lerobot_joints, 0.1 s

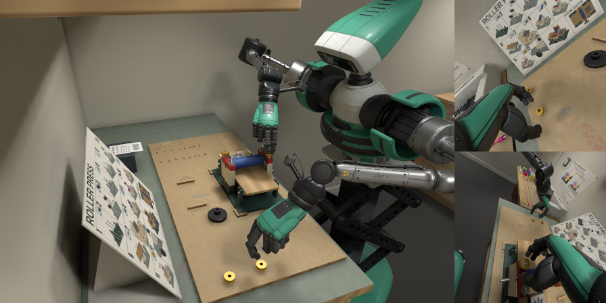R joints 133 48 -101 131 97 -51 25, 390 -3 963, -1 0 -100, 49 87 0, 32, tips 15 24 124, 24 71 125, 6 71 125, -10 41 66, -21 39 59. L joints 130 76 -118 116 68 -58 47, 545 305 875, -1 0 -100, -100 0 1, 51, tips 15 -15 125, 23 -81 126, 6 -82 126, -10 -40 66, -21 -39 59. Torso joints 162. Base. Camera 831 767 1415, -32 -82 -47, -93 36 1
{"right_j1.pos": 132.7, "right_j2.pos": 48.4, "right_j3.pos": -101.2, "right_j4.pos": 130.9, "right_j5.pos": 97.3, "right_j6.pos": -51.3, "right_j7.pos": 25.0, "right_grip.pos": 34, "right_thumb_x.pos": 14.7, "right_thumb_y.pos": 23.5, "right_thumb_z.pos": 124.1, "right_index_x.pos": 24.3, "right_index_y.pos": 70.9, "right_index_z.pos": 124.7, "right_middle_x.pos": 6.2, "right_middle_y.pos": 70.9, "right_middle_z.pos": 125.0, "right_ring_x.pos": -10.0, "right_ring_y.pos": 40.5, "right_ring_z.pos": 65.7, "right_little_x.pos": -21.4, "right_little_y.pos": 39.1, "right_little_z.pos": 59.4, "left_j1.pos": 129.7, "left_j2.pos": 76.4, "left_j3.pos": -118.4, "left_j4.pos": 116.4, "left_j5.pos": 68.1, "left_j6.pos": -57.6, "left_j7.pos": 47.3, "left_grip.pos": 53, "left_thumb_x.pos": 15.2, "left_thumb_y.pos": -15.4, "left_thumb_z.pos": 124.6, "left_index_x.pos": 23.4, "left_index_y.pos": -81.2, "left_index_z.pos": 125.6, "left_middle_x.pos": 6.1, "left_middle_y.pos": -81.9, "left_middle_z.pos": 125.5, "left_ring_x.pos": -9.8, "left_ring_y.pos": -40.2, "left_ring_z.pos": 66.1, "left_little_x.pos": -21.2, "left_little_y.pos": -38.7, "left_little_z.pos": 59.0, "t1.pos": 161.6, "forward.pos": 0.0, "left.pos": 0.0, "turn_left.pos": 0.0}

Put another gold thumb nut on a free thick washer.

{"right_j1.pos": 136.0, "right_j2.pos": 57.4, "right_j3.pos": -101.8, "right_j4.pos": 133.8, "right_j5.pos": 97.1, "right_j6.pos": -56.0, "right_j7.pos": 28.7, "right_grip.pos": 34, "right_thumb_x.pos": 14.7, "right_thumb_y.pos": 23.1, "right_thumb_z.pos": 124.1, "right_index_x.pos": 24.2, "right_index_y.pos": 70.8, "right_index_z.pos": 124.7, "right_middle_x.pos": 5.5, "right_middle_y.pos": 71.4, "right_middle_z.pos": 124.8, "right_ring_x.pos": -10.0, "right_ring_y.pos": 40.5, "right_ring_z.pos": 65.7, "right_little_x.pos": -21.1, "right_little_y.pos": 39.1, "right_little_z.pos": 59.6, "left_j1.pos": 129.2, "left_j2.pos": 73.2, "left_j3.pos": -121.9, "left_j4.pos": 113.5, "left_j5.pos": 66.1, "left_j6.pos": -53.2, "left_j7.pos": 49.6, "left_grip.pos": 53, "left_thumb_x.pos": 14.8, "left_thumb_y.pos": -16.9, "left_thumb_z.pos": 124.4, "left_index_x.pos": 23.8, "left_index_y.pos": -78.8, "left_index_z.pos": 125.5, "left_middle_x.pos": 6.1, "left_middle_y.pos": -79.0, "left_middle_z.pos": 125.5, "left_ring_x.pos": -9.9, "left_ring_y.pos": -40.3, "left_ring_z.pos": 65.3, "left_little_x.pos": -20.5, "left_little_y.pos": -38.8, "left_little_z.pos": 58.6, "t1.pos": 161.6, "forward.pos": -0.1, "left.pos": 0.0, "turn_left.pos": 0.0}
